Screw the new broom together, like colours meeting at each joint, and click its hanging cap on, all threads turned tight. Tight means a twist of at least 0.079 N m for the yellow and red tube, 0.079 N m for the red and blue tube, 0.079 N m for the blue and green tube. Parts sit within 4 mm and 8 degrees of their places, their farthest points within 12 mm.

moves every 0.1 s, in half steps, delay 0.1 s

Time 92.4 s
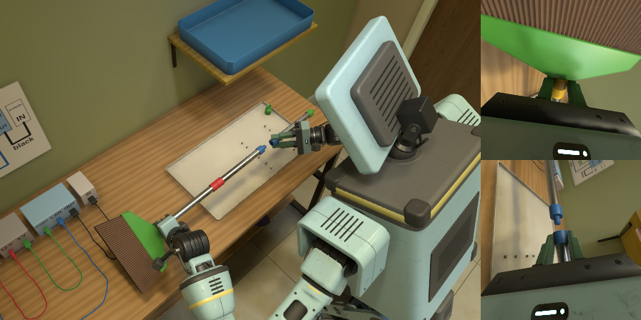C554 R542780474403523499478405523026e670785490 L455781389450567555452426547026e519760293

hold
hold
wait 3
R492502498499502502500
R485506495
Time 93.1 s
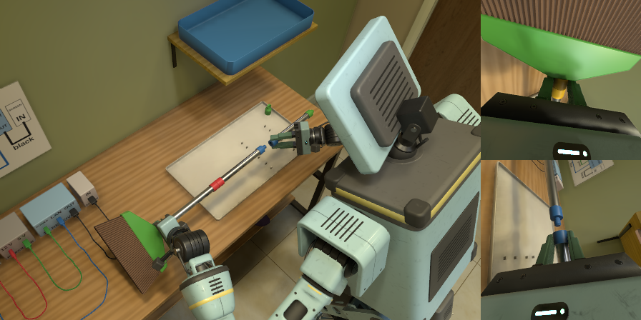C554 R542780474403522499478405523026e669786488 L455781389450567555452426547026e519760293

R480506490499502502500
R481504488
R483502485498502499500
R485500486494500495500
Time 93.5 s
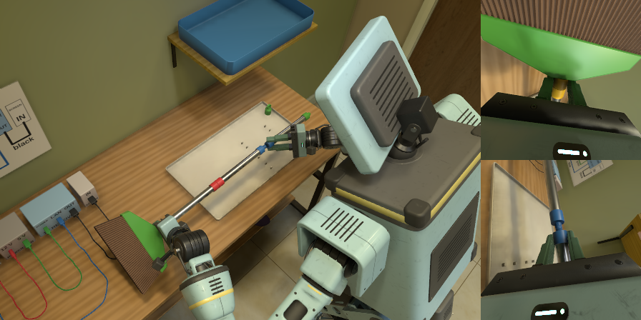C554 R538782471402521500479405524026e664789485 L455781389450567555452426547026e519760293

R489500490479500480500
R496500496464498464500e457468546
R496500498454500454500
R499502497451500451500
